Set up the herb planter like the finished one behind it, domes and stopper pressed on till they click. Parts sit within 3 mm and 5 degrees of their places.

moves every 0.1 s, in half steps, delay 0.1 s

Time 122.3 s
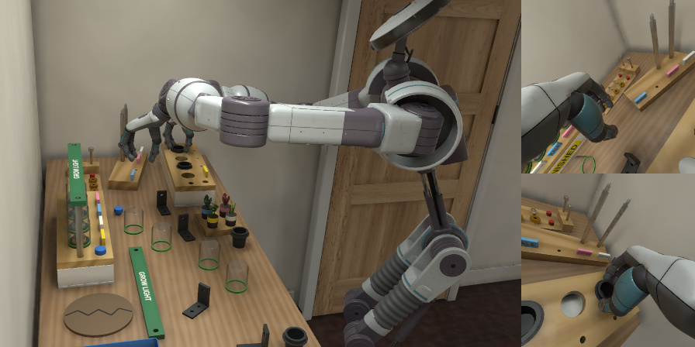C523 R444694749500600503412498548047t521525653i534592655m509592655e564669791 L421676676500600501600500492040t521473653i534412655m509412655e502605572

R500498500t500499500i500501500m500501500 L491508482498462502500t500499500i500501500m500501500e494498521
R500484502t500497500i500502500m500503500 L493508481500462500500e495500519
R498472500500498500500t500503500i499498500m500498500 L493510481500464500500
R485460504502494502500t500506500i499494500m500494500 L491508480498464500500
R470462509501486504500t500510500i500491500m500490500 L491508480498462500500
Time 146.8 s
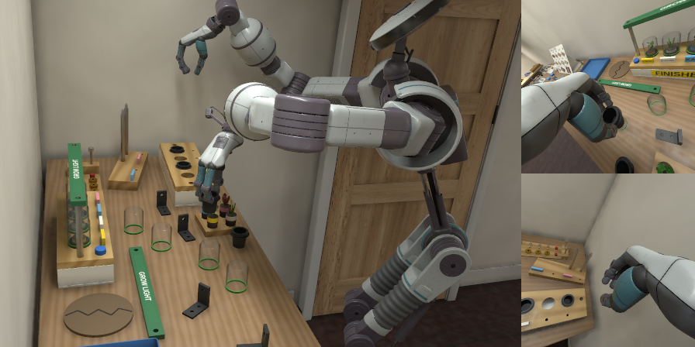C523 R451623762500600500404500527021t521537653i534579655m509579654e553642796 L481668609500600500537500593042t521472653i534409655m509411654e525586534

L464506603502504500500e441478597
L466506604500504500500e443494596
L468508604500506500500e447504598
L472512605e453504595
L474514605502504502500e459504598
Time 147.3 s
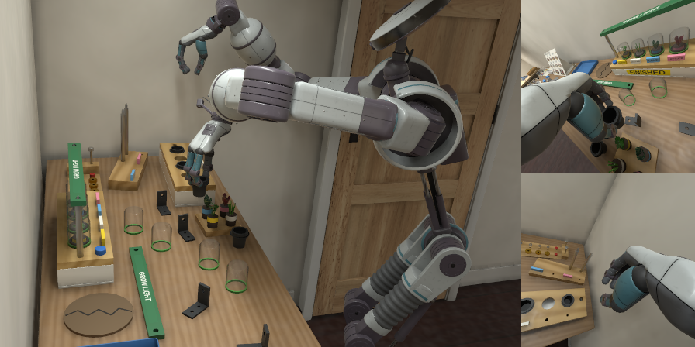C523 R451623762500600500404500527021t521537653i534579655m509579654e553642796 L472671637501600500541500591042t521472653i534409655m509411654e510584560

L472510607502504502500e467480610
L474514605502504500500e473480611
L474512605502504500500e476498603
L473508607502504502500e479510598
L476516605500504500500e481522600
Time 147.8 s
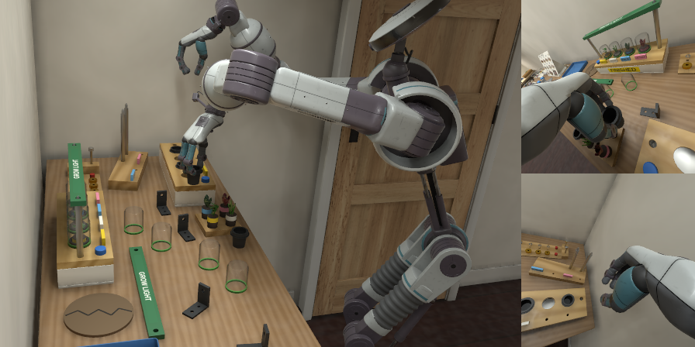C523 R451622763500600500404500527021t521537653i534579655m509579654e553642796 L465673665500600500544500590042t521472653i534409655m509411654e502582589

L474516605500506500500e486520603
L472510605502506502500e493514598
L480518592
L484522570502502502500
L489522543
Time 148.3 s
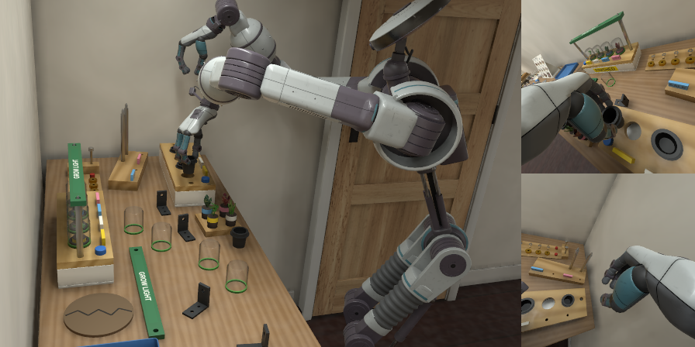C523 R451623762501600500404500527021t521537653i534579655m509579654e553642796 L459677692500600500547500588042t521472653i534409655m509411654e500588614

L493522517
L497514504
L500508498
hold
hold
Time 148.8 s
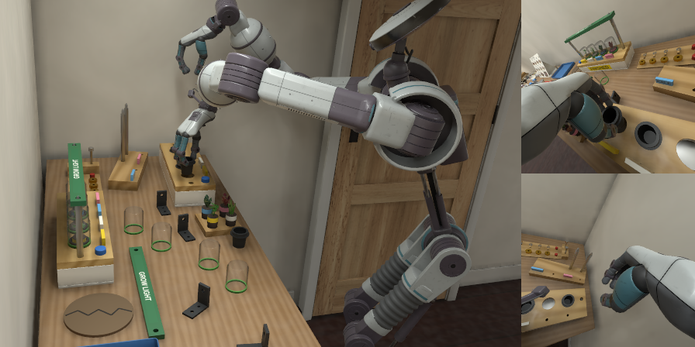C523 R451623762500600500404500527021t521537653i534579655m509579654e553642796 L457681696500600501547500588042t521472653i534409655m509411654e500591616

hold
hold
hold
L504506503498500500500
L506516503
L506526503498500502500
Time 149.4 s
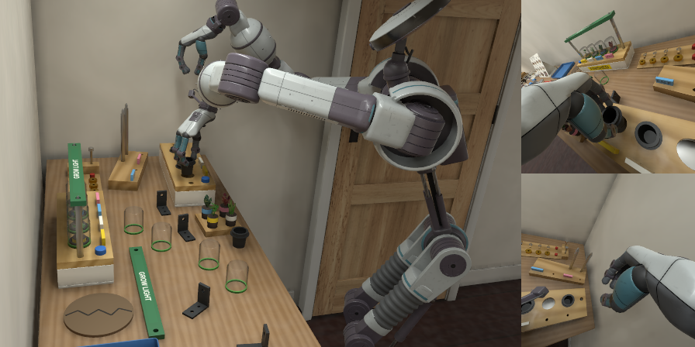C523 R451623762500600500404500527021t521537653i534579655m509579654e553642796 L458682696500600500547500588042t521472653i534409655m509411654e500592617

L502530502e499514508
L500534502e499516508
L500536500e499516508
L500530500
L500522500
